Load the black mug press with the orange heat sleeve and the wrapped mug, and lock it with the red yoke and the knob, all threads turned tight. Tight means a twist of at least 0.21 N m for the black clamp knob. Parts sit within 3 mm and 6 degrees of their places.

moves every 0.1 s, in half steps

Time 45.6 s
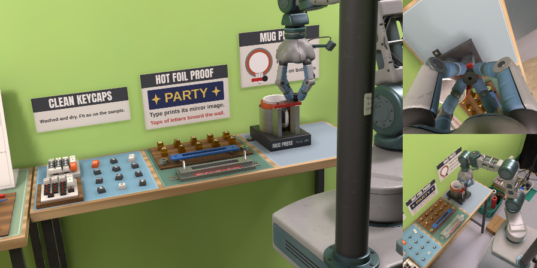C519 R564594591500600500412500453023t500479657i521500657m500521657r479500657e596522526

R498502501500600500500
R500502500500602500500
R498502501500602500500
R498502501500600500500
R498502501500600500500
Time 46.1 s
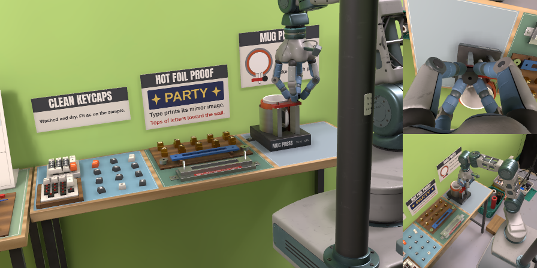C519 R564594591500600500409500542023t500479657i521500657m500521657r479500657e595522526

R498502501500602500500
R498502501500602500500
R498502501500600500500e498500501
R498502501500600500500
R498502501500602500500
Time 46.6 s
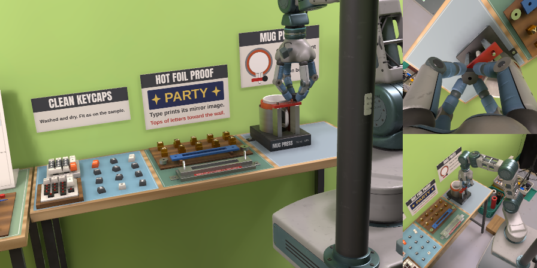C519 R564594590500600500478500598023t500479657i521500657m500521657r479500657e594521525

R498502501500602500500
R498502501500600500500
R498502501500600500500
R498502501500602500500
R500502500500602500500e498498501
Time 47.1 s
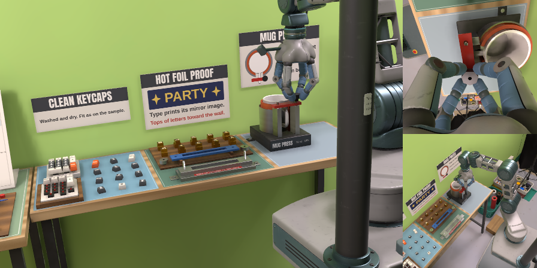C519 R564594590500600500565500576023t500479657i521500657m500521657r479500657e592520525

R500502500500602500500
R500502500500600500500t500507497i486499493m500485493r513499494
R500502500500600500500
R500502500500602500500
R500502500500602500500
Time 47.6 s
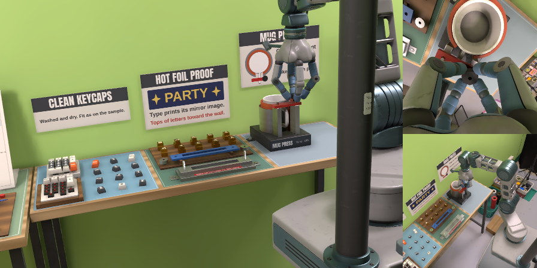C519 R564595591500600500600500494023t500479657i521500657m500521657r479500657e591520524

R500502500500602500500
R500502500500602500500e494500499
R500502500500598500500
R500502500500584500500
R500502500500566500500i486499493r513499494
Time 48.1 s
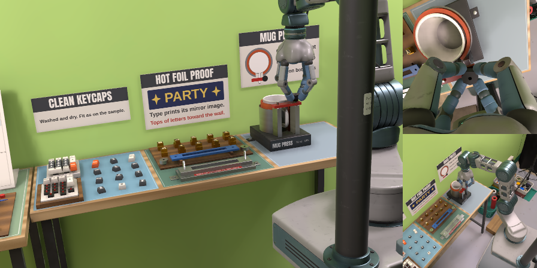C519 R564595591500600500562500422023t500479657i521500657m500521657r479500657e588519523

R500502500500538500500i486499493r513499494
Ri486499493r513499494
Ri486499493r513499494
Ri486499493r513499494
Ri486499493r513499493
Rt500504499i493499497m500492497r507499497
Rt500499500i499500500m500499500r500500501
Rt500498500i502500500m500502500r498500500
Rt500496500i504500500m500504500r496500500
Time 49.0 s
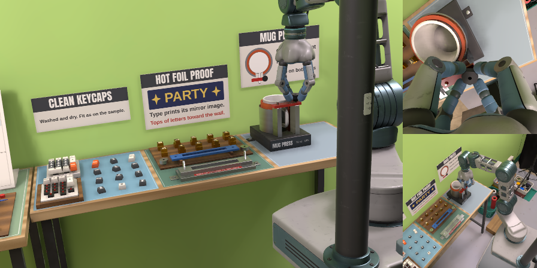C519 R564595591500600500553500415027t500477657i523500657m500523657r477500657e588519523

Rt500494500i506500500m500506500r494500500
Ri506500500m500506500r494500500
hold
Rr498500500
hold
R500500500t500499500
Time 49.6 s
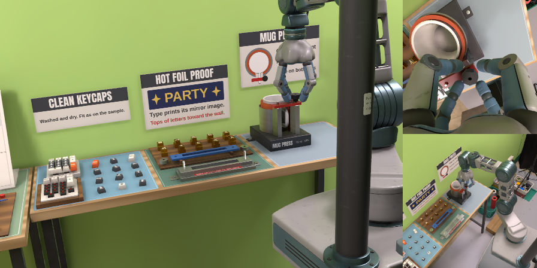C519 R564595591500600500554500416039t500471657i530500657m500529657r471500657e588519523

R500502500500486500500
R500502500500460500500
R500500500500432500500
R500498500500408500500
R500500500500394500500
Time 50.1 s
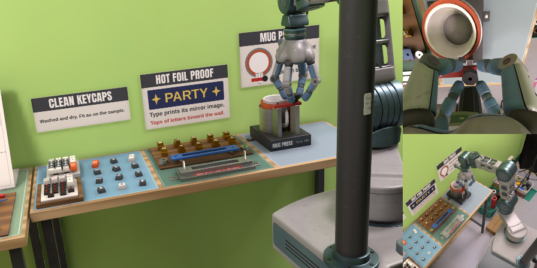C519 R564595591500600500590500456040t500470657i530500657m500529657r471500657e589519523

R500500500500390500500e516504508
R500500500500390500500
R500500500500390500500
R500500500500390500500
R500500500500390500500
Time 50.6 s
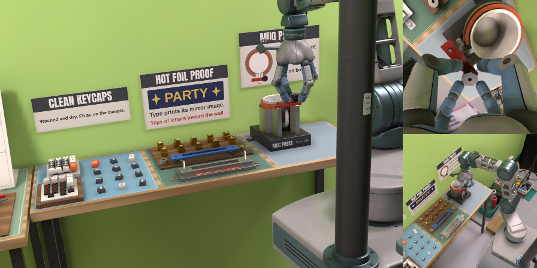C519 R564595591500600500585500552040t500470657i530500657m500529657r471500657e592520525

R502500499498390501500
R500500500498390501500
R500500500500390500500
R500500500500390500500
R500500500500390500500
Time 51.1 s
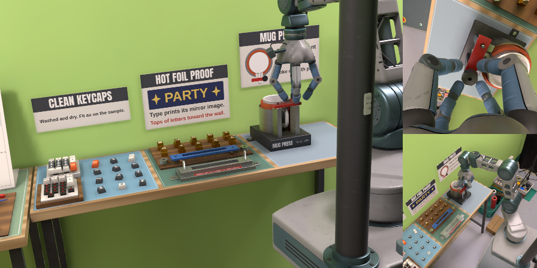C519 R564595590500600500502500600040t500470657i530500657m500529657r471500657e593521525

R500500500500390500500
R500500500500390500500
R500500500500390500500e511508505
R501500502500390500500
R501500502500390500500
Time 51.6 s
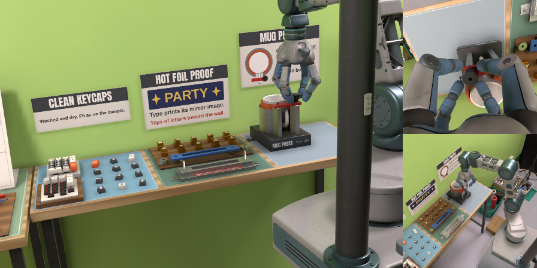C519 R564595591500600500416500555040t500470657i530500657m500529657r471500657e595522526

R498500501500390500500
R499500498500390500500
R502500499500390500500
R500500500500390500500
R498500501500390500500
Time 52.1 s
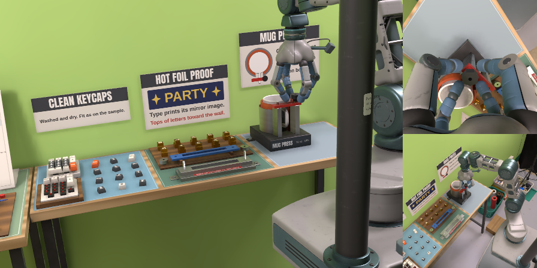C519 R564595591500600500409500459040t500470657i530500657m500529657r471500657e596523526

R500500500500390500500
R500500500500398500500
R500500500500416500500
R500500500500444500500
R500500500500474500500
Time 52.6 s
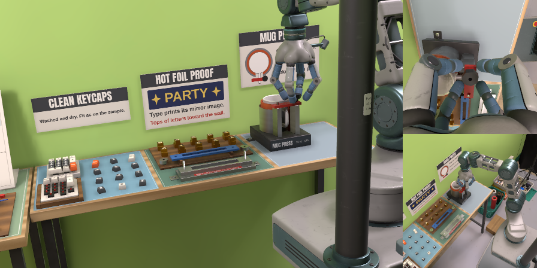C519 R564595591500600500459500409040t500470657i530500657m500529657r471500657e596523527

hold
hold
Rt500505500i495500500m500495500r505500500
Rt500511500i489500500m500489500r511500500
Rt500511500i489500500m500489500r511500500
Rt500502499i497500499m500497499r503500499
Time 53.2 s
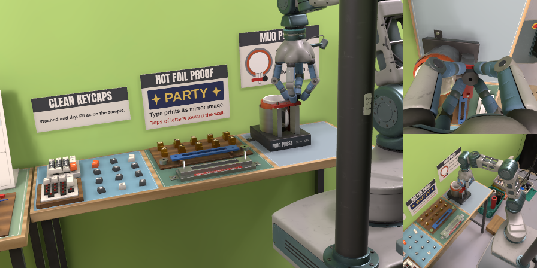C519 R564595591500600500460500408024t500479658i522500658m500522658r478500658e596523527

Rt500503497i494500496m500493496r506500496
R500500500t500507496i488500493m500487493r512500493
R500498500500504500500t500508496i486500493m500486493r513500493
R500498500500526500500t500507497i487500494r512500494
R500498500500554500500
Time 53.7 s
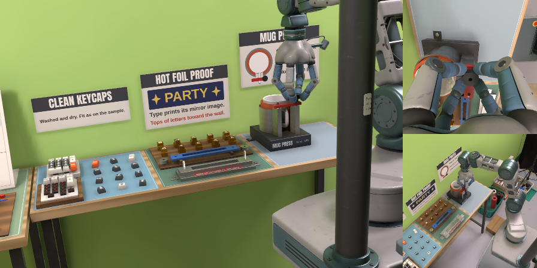C519 R564595591500600500453500412023t500480656i521500656m500521657r480500656e596523527

R500498500500582500500e504500499
R500498500500600500500
R500498500500608500500
R500498500500610500500
R500496500502610499500
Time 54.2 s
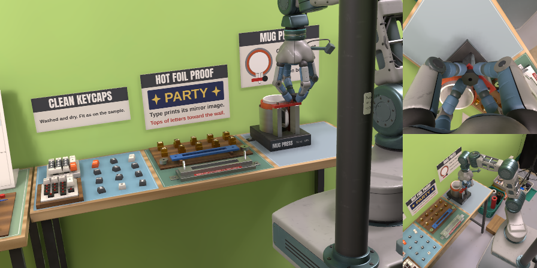C519 R564595591500600500402500479023t500479656i521500656m500521656r480500656e596522527

R500496500500610500500
R500498500500612500500
R500496500500612500500e498500501
R497496500500610500500
R498498501500610500500
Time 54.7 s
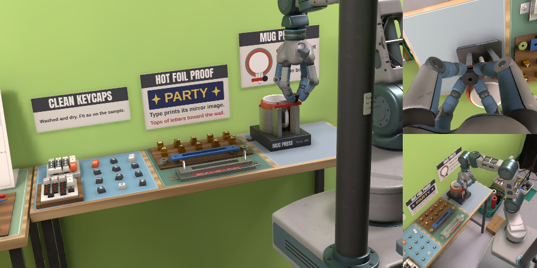C519 R564595591500600500430500572023t500479656i521500656m500521656r480500656e595522526

R498498501500610500500
R498496501500610500500
R498496501500610500500
R498496501500610500500e497500500
R498496501500610500500
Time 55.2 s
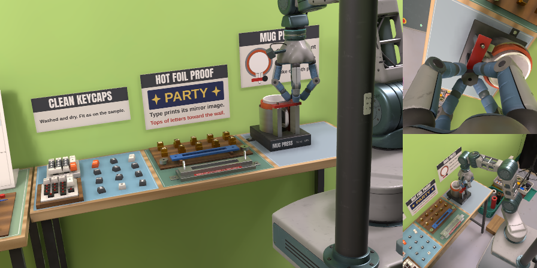C519 R564595590500600500523500597023t500479656i521500656m500521656r479500656e593521525

R500496500500610500500
R498496501502612499500
R498496501502612499500
R500496500500610500500
R500496500500610500500e497498500
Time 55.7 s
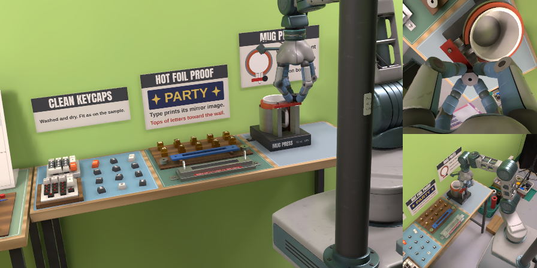C519 R564595590500600500594500533023t500479656i521500656m500521656r479500656e591520524

R500496500500610500500
R500496500500610500500
R500496500500612500500
R500496500502608499500
R500496500502592499500
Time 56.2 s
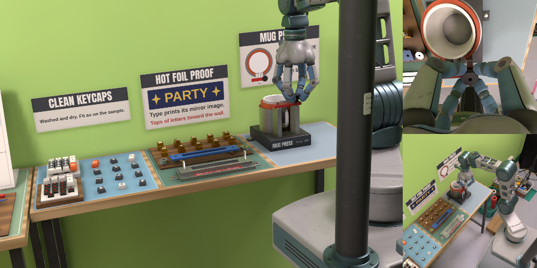C519 R564595591500600500579500438023t500479656i521500656m500521656r479500656e589519524

R500496500500572500500
R500496500500542500500
hold
hold
hold
hold
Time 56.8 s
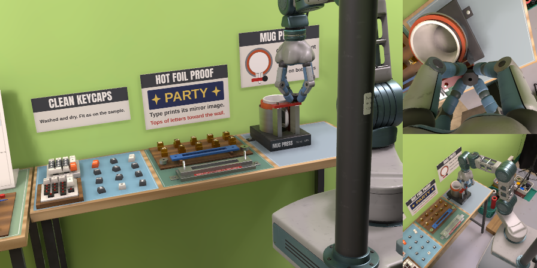C519 R564595591500600500554500416023t500479656i521500656m500521656r479500656e587519523

hold
R500492500
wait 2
Rt500505498i491500496m500490495r509500496
Rt500502500i497500499m500497499r503500499
Rt500499500i501500500m500501500r499500500
Rt500497500i503500500m500503500r497500500
Rt500495500i505500500m500504500r495500500
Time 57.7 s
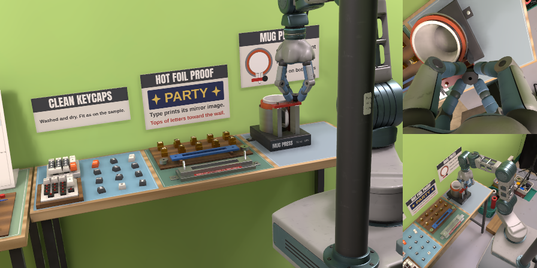C519 R564594591500600501554501416027t500478657i523500657m500524657r477500657e587519523

Rt500496500
Rt500497500m500503500r496500500
Rt500497500i502500500m500503500r497500500
Ri502500500
Rt500498501
R500500500500496500500r499500501
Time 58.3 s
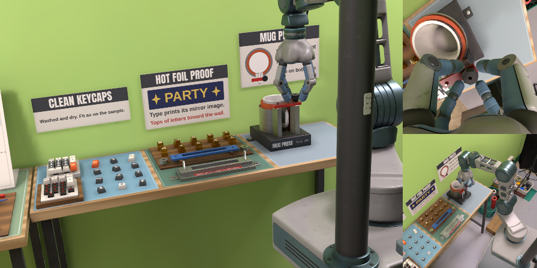C519 R564595591500600500554500416038t500471657i528500657m500529657r472500657e587519523

R500500500500474500500
R500500500500446500500m500501500e512502506
R502500499500418500500
R502500499500400500500i501500501
R500500500500392500500
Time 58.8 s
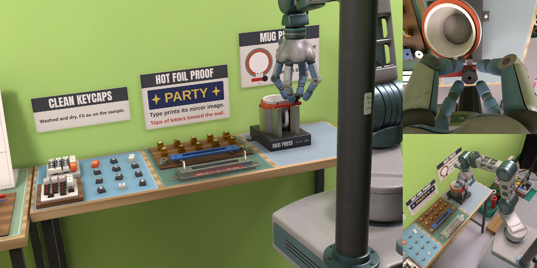C519 R564595591500600500590500456039t500471658i529500657m500529657r471500658e590519524

R500500500500390500500
R500500500498390501500
R500500500498390501500
R500500500500390500500
R500498500500390500500
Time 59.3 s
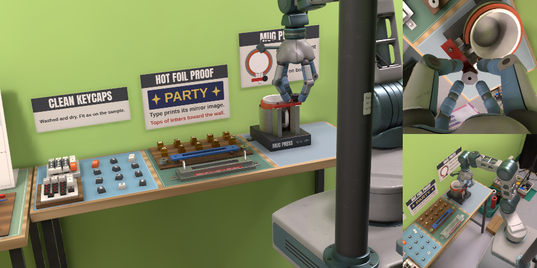C519 R564595591500600500585500552040t500471658i530500658m500530657r471500658e592520525

R500498500500390500500e514506505
R500500500500390500500
R502500499500390500500
R500500500500390500500
R498502501500390500500
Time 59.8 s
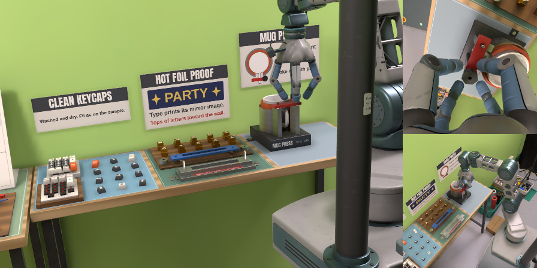C519 R564594590500600500502500600040t500471658i530500658m500530657r471500658e594521525

R501500502500390500500
R500498500500390500500
R500500500500390500500
R500500500500388500500
R500500500500390500500
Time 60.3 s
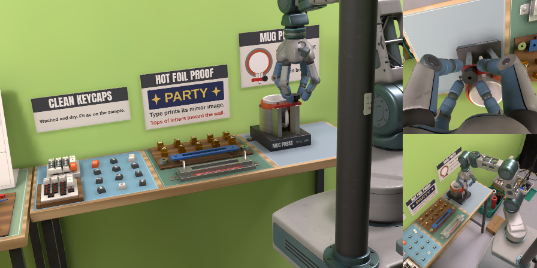C519 R564594591500600500416500554040t500471658i530500658m500530657r471500658e595522526

R500500500500390500500
R500500500500390500500
R500500500500390500500
R500500500500390500500e508508504
R500500500500390500500
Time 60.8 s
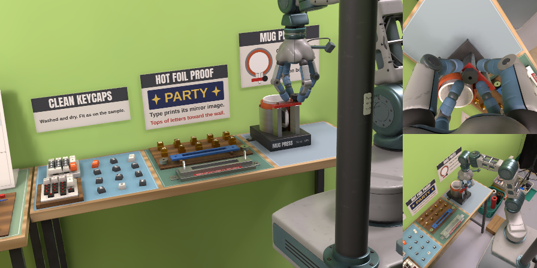C519 R564595591500600500409500459040t500471658i530500658m500530657r471500658e596523526

R502500499500392500500
R499500498500408500500
R497500500500428500500
R500500500500458500500
hold
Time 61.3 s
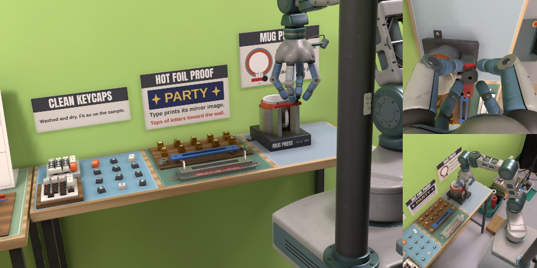C519 R564595590500600500460500408040t500471658i530500658m500530657r471500658e597523527

hold
hold
Rt500512500i487500500m500489501r512500500
hold
Rt500506500i493500500m500489500r506500500
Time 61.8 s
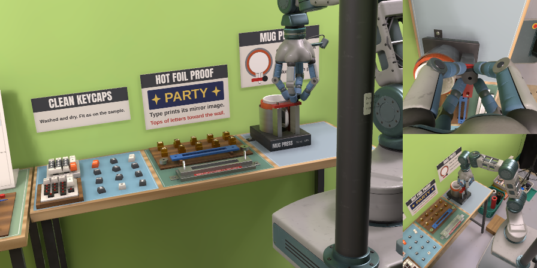C519 R564595591500600500460500408025t500478659i522500659m500523659r478500659e597523527

Rt500502499i497500499m500498499r503500499
R500500500t500506497i491500496m500493496r509500496
Rt500511495i485500493m500487493r515500493
Rt500512494i482500491m500483492r518500491
Rm500484492
R500498500500514500500
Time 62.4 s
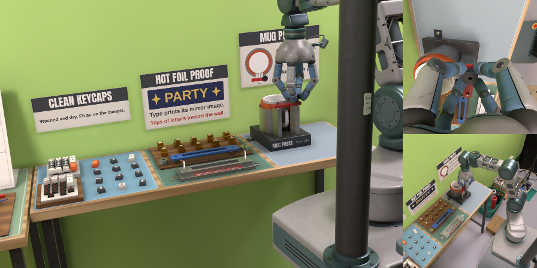C519 R564595591500600500460500408023t500479658i521500658m500521658r479500658e597523527

R500498500500540500500
R500498500500570500500
R500498500500592500500
R500498500502604499500
R500498500502610499500
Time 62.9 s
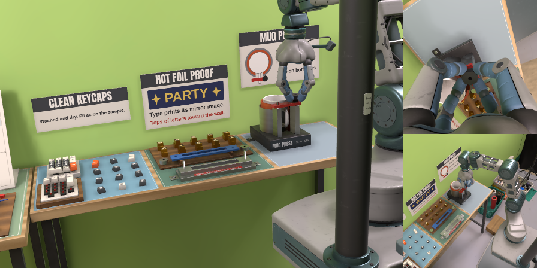C519 R564595591500600500418500442023t500479657i521500658m500521658r479500658e596522526

R500498500500612500500e500500500
R500498500500610500500
R500498500500610500500
R500498500500612500500
R500498500500610500500
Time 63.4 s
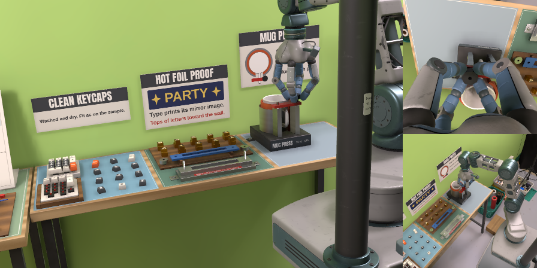C519 R564595590500600500412500548023t500479657i521500658m500521658r479500658e595522526

R500498500500610500500
R500498500500610500500
R498498501500612500500e498500501
R500498500500612500500
R500498500500610500500
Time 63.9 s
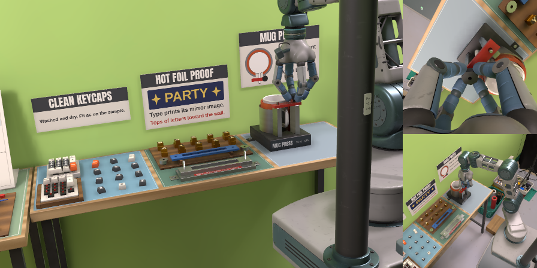C519 R564595590500600500493500600023t500479657i521500658m500521658r479500658e594521525

R500498500500610500500
R500498500500610500500
R500498500500610500500
R500498500500610500500e497498500
R500498500500610500500
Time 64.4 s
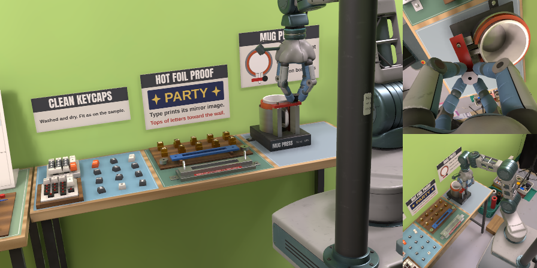C519 R564595590500600500580500560023t500479657i521500658m500521658r479500658e592520525

R500498500500610500500
R500498500500612500500
R500498500500612500500
R500496500500610500500
R500496500500610500500e493500498
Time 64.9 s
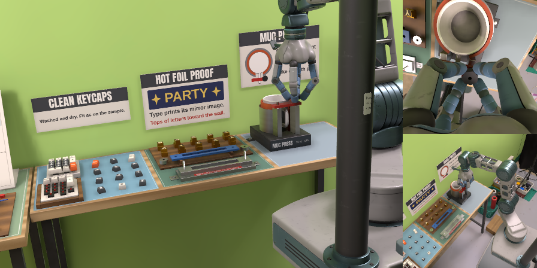C519 R564595591500600500593500464023t500479657i521500658m500521658r479500658e590520524

R500498500500600500500
R500496500500584500500
R500496500499558498500t500510495i483499491r517499491
Ri483499491r517499491
R499498498500506500500i483499491r517499491
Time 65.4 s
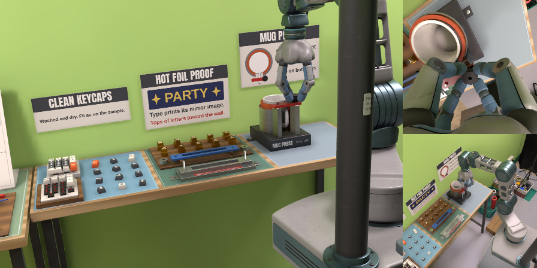C519 R564595591500600499554500416023t500479657i521500658m500521658r479500658e588519524

Ri483499491r517499491
R500496500i483499492r517499492
Rt500508497i487499494m500488495r513499494
Rt500503499i495500498m500496498r504500498
Rt500499500i501500500m500501500r499500500
Rt500497500i503500500m500503500r497500500
Rt500495500i505500500m500505500r496500500
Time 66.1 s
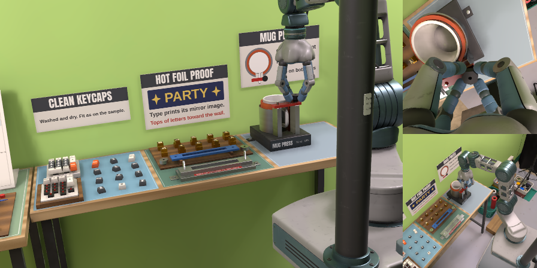C519 R564595591500600500554500416027t500477658i523500658m500524658r477500658e588519523

Rt500492499i508500499m500507499r492500499
Rt500495499i506500499m500505499r494500499
Rt500497500
Ri501500500r499500500
hold
R500500500500496500500
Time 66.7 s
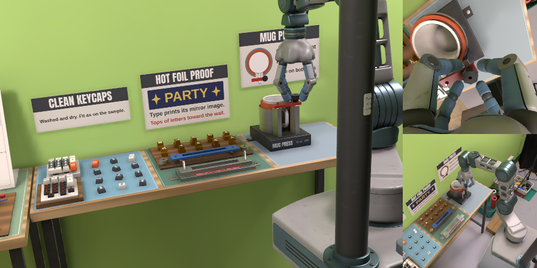C519 R564594591500600500554500416040t500470657i530500657m500530657r470500657e588519523

R500500500500474500500
R500500500500446500500i499500500
R500500500500418500500
R500500500500400500500
R500500500500392500500
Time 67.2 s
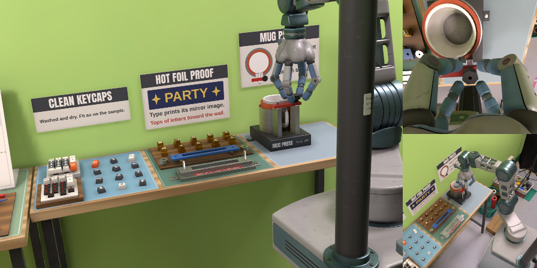C519 R564595591500600500585500448040t500470657i529500658m500530657r470500657e589520524

R500500500501390502500e517502503
R502500499501390502500
R502500499500390500500
R498500501500390500500
R498500501500390500500
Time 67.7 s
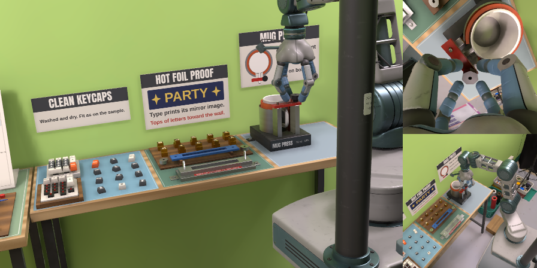C519 R564595591500600500585500552040t500470657i529500657m500530657r470500657e592520525

R503498500500390500500
R502498499500390500500
R500500500498390501500
R500500500498390501500
R500500500500390500500e511506505
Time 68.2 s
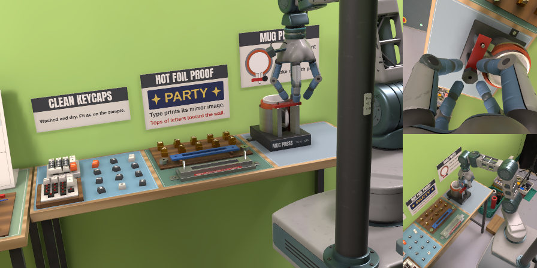C519 R564594591500600500502500600040t500470657i529500657m500530657r470500657e594521525

R497500500500390500500
R500500500500390500500
R500500500500390500500
R500500500500390500500
R500500500500390500500
